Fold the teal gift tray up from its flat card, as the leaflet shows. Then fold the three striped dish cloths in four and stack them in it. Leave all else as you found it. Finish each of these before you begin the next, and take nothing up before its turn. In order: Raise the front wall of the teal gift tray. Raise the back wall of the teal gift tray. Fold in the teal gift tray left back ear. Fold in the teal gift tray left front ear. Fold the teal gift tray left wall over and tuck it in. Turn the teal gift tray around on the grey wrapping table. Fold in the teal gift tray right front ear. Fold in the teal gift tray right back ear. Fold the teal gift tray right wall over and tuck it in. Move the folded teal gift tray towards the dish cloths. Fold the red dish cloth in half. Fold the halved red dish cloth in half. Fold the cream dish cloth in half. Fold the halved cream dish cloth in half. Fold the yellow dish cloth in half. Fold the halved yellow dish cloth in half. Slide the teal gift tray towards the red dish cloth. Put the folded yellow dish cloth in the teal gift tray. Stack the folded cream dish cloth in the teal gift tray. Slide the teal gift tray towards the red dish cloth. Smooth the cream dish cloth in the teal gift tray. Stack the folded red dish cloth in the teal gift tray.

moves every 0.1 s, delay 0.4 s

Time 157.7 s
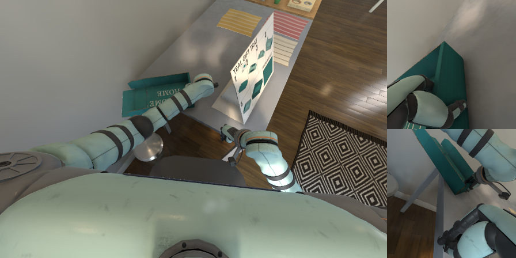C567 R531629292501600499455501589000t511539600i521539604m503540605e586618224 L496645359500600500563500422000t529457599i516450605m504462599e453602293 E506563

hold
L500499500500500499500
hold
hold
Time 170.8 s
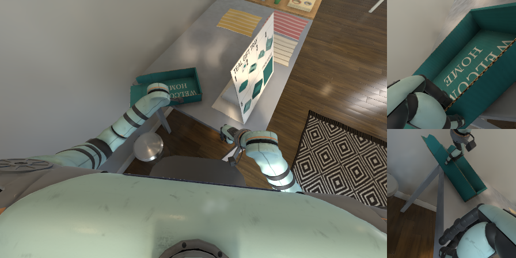C567 R531629292501600499455501589000t511530602i519539604m503541605e587618224 L467640346500600500523500403000t513469604i517459605m503458606e417611275 E506563

Rt502494502i503505503m498500500 L512498495500489500500e522503500
Rt502492502i504505503m500501501 L513498495500489500500e520501502
Ri501504502 L513498495500489500500e522501501
Rt501502500i499498499m500499499 L512499496500488500500
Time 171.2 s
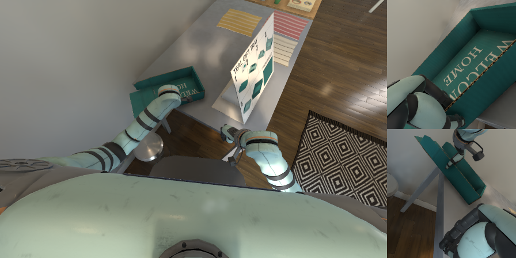C567 R531629292501600499455501589000t509536600i516535602m505541605e586618224 L473640344500600500540500408000t513469604i517459605m503458606e428615273 E506563

Rt503517494i497488494m501494496 L512499497500488500500
Rt505527487i497482490m501490494 L513498497500489500500i499509496m501508495
Rt504521490i499485492m501492496 L513498497500489500500
Rt503512494i501491495m500495497 L512499498500489500500e521496502
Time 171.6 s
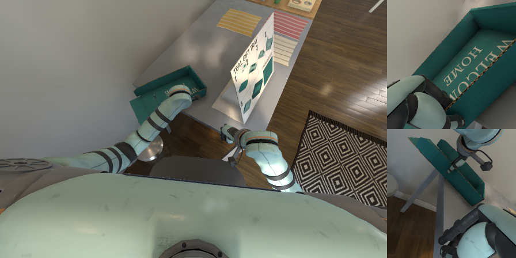C567 R531629292501600499455501589000t510530602i520541605m503542606e586618224 L478640342500600500555500417000t513469604i517459605m503458606e438616273 E506563

Rt502503498i502498499m499498498 L511499498500489500500e517495505
Rt502495501i503504502m499500500 L511498499500489500500e517494506
Rt502493502i504505502m499501501 L510499499500489500500i501511496m502506497e516494505
L506498499
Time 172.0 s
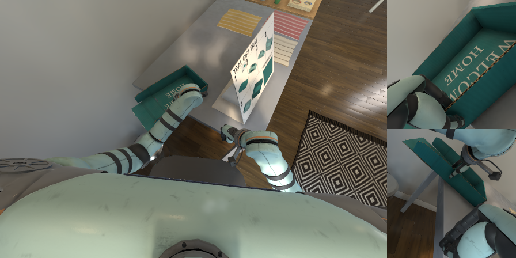C567 R531629292501600499455501589000t509536600i516536603m505541605e586618224 L485640341500600499571499429000t512469604i515459605m501458605e452616272 E506563

Rt501502500i500498499m500499499 L502498499500498500500
Rt503516494i498490495m501494497
Rt505527487i498485491m501490494
Rt504522489i499487492m501492495
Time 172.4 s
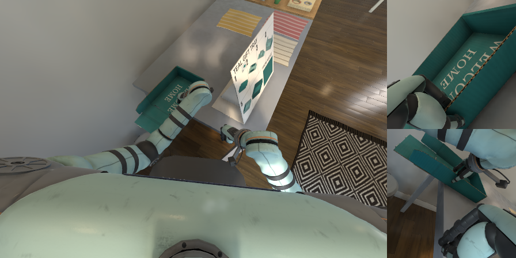C567 R531629292501600499455501589000t510532601i519540605m503541605e586618224 L489640341500600499580500440000t512469604i515458605m502459605e458614274 E506563

Rt504513494i502494496m500496497
Rt503504498i502501500m499498498
Rt502495502i504506503m499501501
Rt502493502i504506503
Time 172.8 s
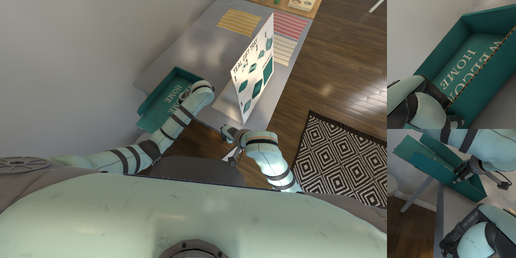C567 R531629292501600499455501589000t509535601i516534602m505540605e586618224 L490640341500600499581500442000t512469604i514459605m502459605e459613274 E506563

L498499500
Rt502502500i500498500m500498499
Rt503516494i498489494m501494496
Rt505527487i497482490m501490494
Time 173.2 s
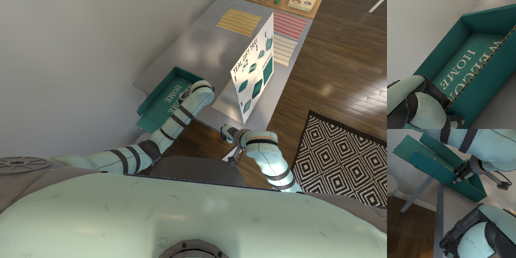C567 R531629292501600499455501589000t509535600i517537603m503541605e586618224 L490640341500600499581500442000t512469604i514459605m502459605e459613274 E506563

Rt504521489i499486491m501493495 Lt502482493
Rt504513494i502493496m500496497 Lt501490497i502506498m501503499
Rt503503499i502500500m498498499 Lt501500500i500499500m500501500
Rt502495502i504505503m498500501 Lt500501500m500499500
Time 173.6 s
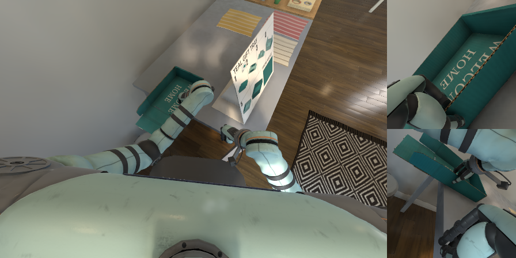C567 R531629292501600499455501589000t510534601i515537604m503540604e586618224 L489640341500600499581500442000t512469604i514459605m502459605e459613274 E506563

Rt502493502i504506503m499501501 Lt500501499i499498500m500498499
Lt500501499i499497500m500497499
Rt501501500i500498500m500498499 Lt500501500i498493502m500496500
Rt503516494i498488494m501494496 Lt500507500i499487500m500488500
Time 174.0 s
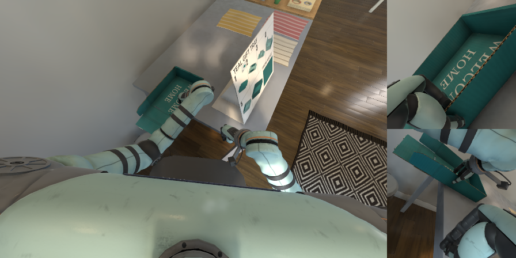C567 R531629292501600499455501589000t508536600i515536603m504541605e586618224 L489640341500600499581500442000t512470605i515458605m502458606e459613274 E506563

Rt505527487i497482490m501490494 Lt501514500i501480499m500486500
Rt504521489i500485491m501492495 Lt501512500i502484499m501486500
Rt504512495i502491496m500495498 Lt500505500i503490500
Rt503503499i503499500m497498499 Lt500499500i503497500
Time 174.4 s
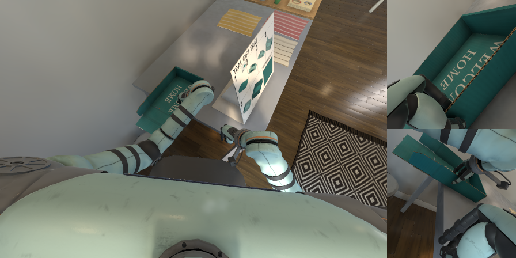C567 R531629292501600499455501589000t510532602i519539605m503541605e586618224 L489640341500600499581500442005t512473604i514456606m502455605e459613274 E506563

Rt502495501i504505502m497500500 Lt500498500i502500500
Rt502493502i504504502m499501500 L499494499
L499485499e501498503
Rt501502500i500498500m500499499 L500479499e502497505
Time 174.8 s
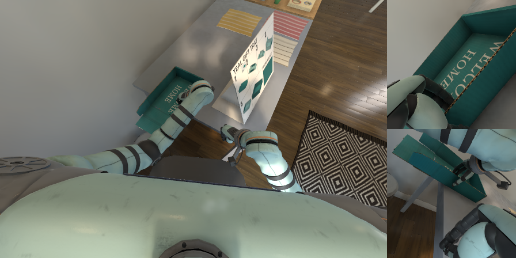C567 R531629292501600499455501589000t508536600i515537603m506541605e586618224 L489640341500600499581500442032t513484605i516439605m503440605e459613274 E506563

Rt503516494i497488495m500494497 L500478499e504497504
Rt505527487i497482490m501490494 L499479499e506497503
Rt504521489i498485491m501492495 L499479499e508497502
Rt503511495i501491495m501496498 L500483499e507497502
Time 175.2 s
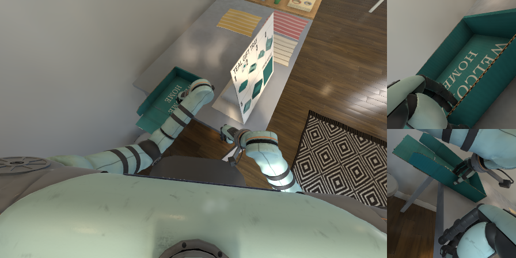C567 R531629292501600499455501589000t511530602i520542605m504542605e586618224 L489636341500600499581500442031t513482605i517439605m503439605e459613275 E506563

Rt503503499i502499500m502499500 L500491500
Rt502494502i503505503m501501501
Rt502493502i504505503m500501501 L499499499
hold
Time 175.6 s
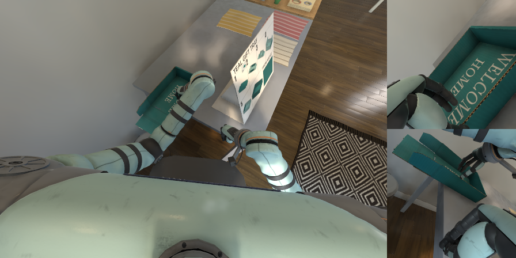C567 R531629292501600499455501589000t509537600i516535602m502540604e586618224 L489628341500600499581499442031t513482605i517439605m503439605e462612276 E506563

hold
R494496503t502510496i499494497m501496497 L489498499503506501500t500497500i500502500m500502500
R489495508t504521491i498486493m501492495 L478497498505513503500t500495500i500504500m500505500
R486495510499500499500t504520491i498486493 L473497497505515503500t500495500i500504500
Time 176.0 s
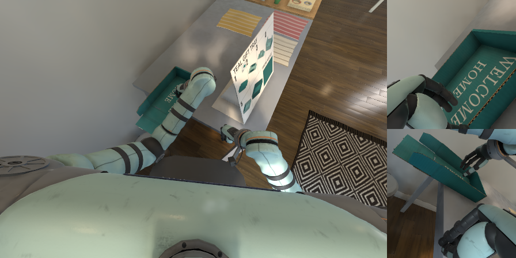C567 R531629292501600499455501589000t510533601i519540605m503541605e586618224 L489627341500600499581500442031t513482605i517439605m503439605e462611276 E506563

R486494510t503512495i499491496m501496498 L473497497505515503500t500495500i500504500m500505500e452505501
R487494509499499500500t503503499i503496499m501499499 L473497497505515503500t500496500i500504500m500505500
R487494509499499500500t502495502i504503502m501501501 L474497497505515503500t500496500i500504500m500505500
R488494509499500499500t502494502i504503502m500501501 L475496497505515503500t500496500i500504500m500505500
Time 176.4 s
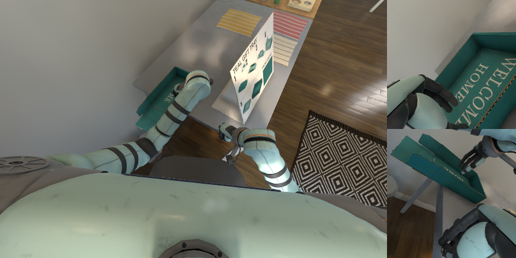C567 R528628295501600499455501589000t510536600i517538604m503539604e581620229 L483626341497600505573505432025t513479605i517441605m503442605e448614277 E506563

R488494509 L475497497505514503500t500496500i500504500m500505500
R488495509499500500500e494498520 L474497497504514502500t500496500i500504500m500505500e442474505
R488495509t501506498i499496498m500497498e501495525 L474497497504515502500t500495500i500505500m500505500
R488494509t502514495i499491496m501495497e503494527 L474497497505515503500t500495500i500505500m500505500
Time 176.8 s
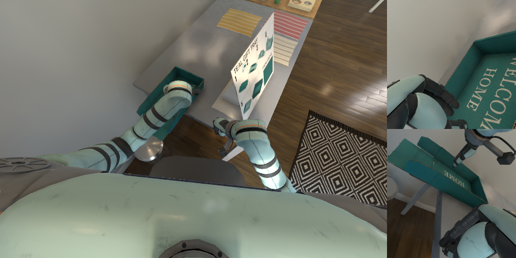C567 R524626299501600497454503589000t510535601i518539604m503541605e577621235 L473625340495599513558513419016t513475605i517446605m503447605e431613277 E506563

R488494509499499499500t503516494i498491496m501495497e501494526 L475496497505515503500t500495500i500505500m500505500
R489495509t502507498i499498499m500498499e496494522 L475496497505515503500t500495500i500505500
R488495511499500500500t501497501i499506502m500501500e497493523 L475497498505514502500i500504500m500501500
R485497518t501495501i500506502e497490531 L477498500507514500500t500494498i500504499m501503499
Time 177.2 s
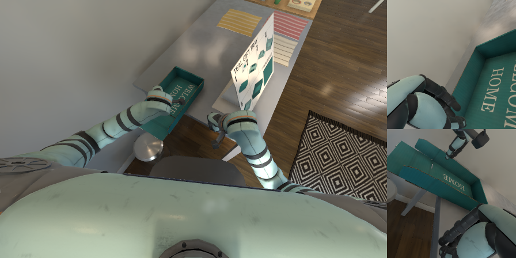C567 R518624303502600495454505589000t511531602i518539604m503541605e573620244 L462625339495597522537522410006t513470605i517450605m503453605e406603279 E506563

R483499527499501500500t501496501m500501500e498486538 L480500502508513499500t501487495i499509496m501505498
R481501531498501499500e499480542 L482501503509513499500t501486495i499509496
R481501532498501499500e499476542 L483500503509513498500t500496499i500503499m500501500
R482501531498500500500t501503500i500501501m500499500e496476537 L482501502509513498500t501497499
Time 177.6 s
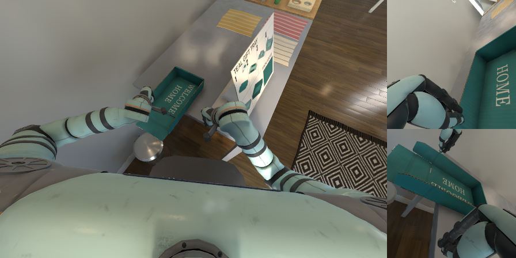C567 R512623309503600494454507588000t511533602i519537604m503540604e572616258 L449624339497595532512532406000t513465605i518456606m503457605e382582275 E506563

R482501531499500500500t502510496i500496498m501496498e495475535 L482501502509513498500
R481500531499501500500t503516494i498492496m501494497e494471536 L483500502509513498500t500497499i500503499
R482501531499501500500t502511496i499494497m500496498e492468535 L482500503510512498500m500501499
R482501532499501500500t501501500i499501501m500499500e487470529 L482501503510513498500
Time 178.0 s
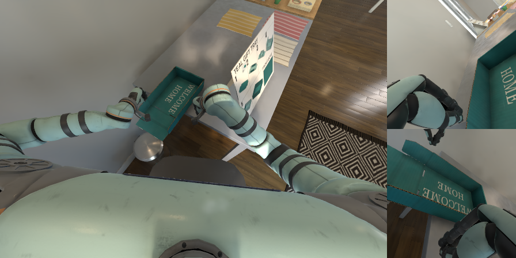C567 R504624321505599490455511589000t511530602i518538604m503541604e571609272 L442624340505590543496543410000t512463604i517456605m504459605e375572269 E506563

R482500532499501500500t500495502i499505502m500501501e479476522 L483501503509513498500
R481500531499500500500 L482501503509513498500
R482502529499500500500i499501501 L483502502509512499500
R488509520499501500500t501502499i499498499m500498499 L491508499505507500500
